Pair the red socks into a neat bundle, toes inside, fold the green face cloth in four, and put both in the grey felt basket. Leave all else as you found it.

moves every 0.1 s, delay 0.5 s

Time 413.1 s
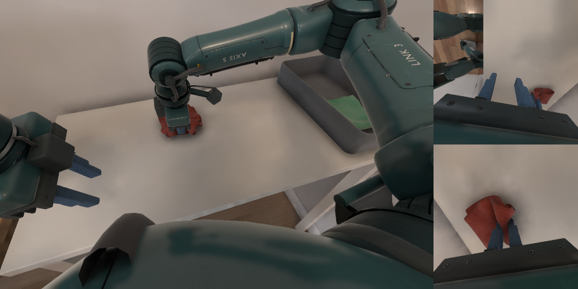C550 R475591337493596527522527406012e552525331 L449571282520596519473487595039e381497227 E477549

R516454513500500499500
R523459515
R533465518501499500500
R541472519502498501500e539493489
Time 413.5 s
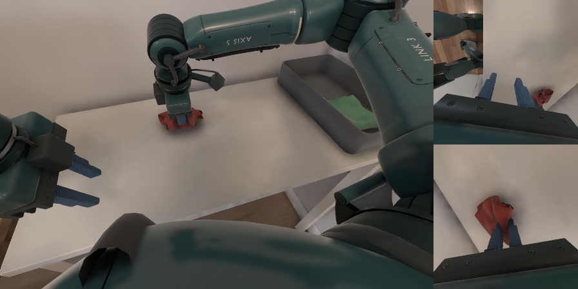C550 R477579339493596526523527406012e556520330 L449571282520596519473487595039e381497227 E477549

R546479520503498501500
R548485520503498500500
R548487520503498500500
R549487520503498500500
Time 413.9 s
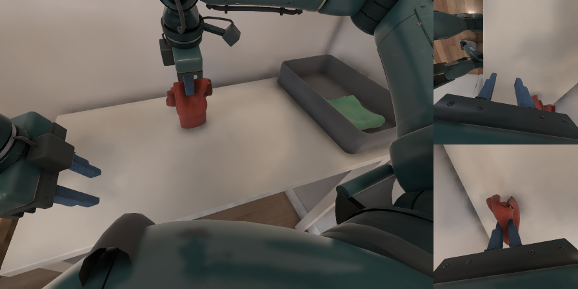C550 R488560347493596526524527407012e565514327 L449571282520596519473487595039e381497227 E477549

R549487520503499500500
R549487520503499500500
R549487520503498501500
R549488520503498501500e527506480
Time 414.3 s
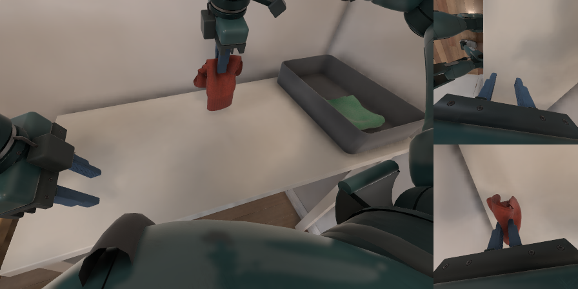C550 R506554354491595530526531408012e583515321 L449571282520596519473487595039e381497227 E477549

R549490521503498500500
R548493523503498500500
R549497524
R548501525
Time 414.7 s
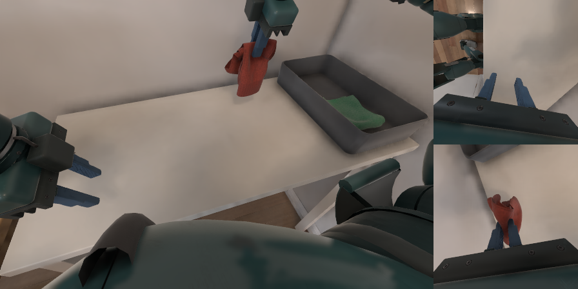C550 R529548364489594533528535411012e597520314 L449571282520596519473487595039e381497227 E477549

R547504527
R546507528
R545509528
R544511528
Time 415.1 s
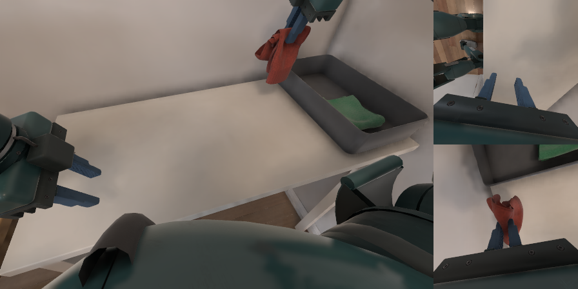C550 R547545373488593536530538412012e606523307 L449571282520596519473487595039e381497227 E477549

R538510525
R531508521
R520505514
R511503507
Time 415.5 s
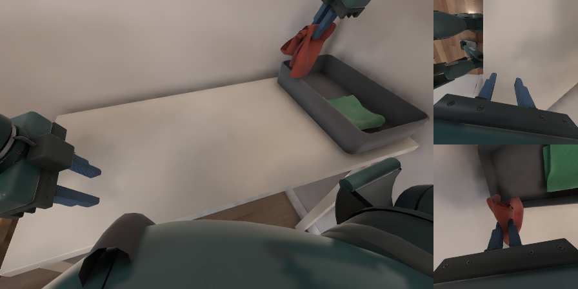C550 R569548386488593535530537412012e608526305 L449571282520596519473487595039e381497227 E477549

R504501503
R501499501501500500500
hold
hold
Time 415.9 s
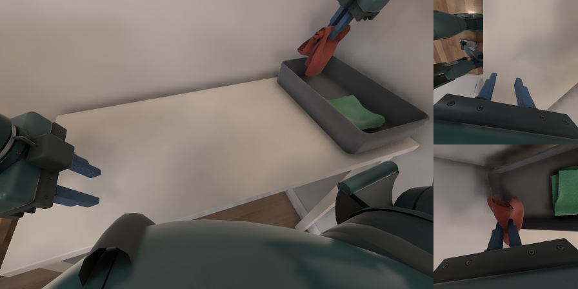C550 R580551393488593535530537412012e607527306 L449571282520596519473487595039e381497227 E477549

hold
hold
hold
hold
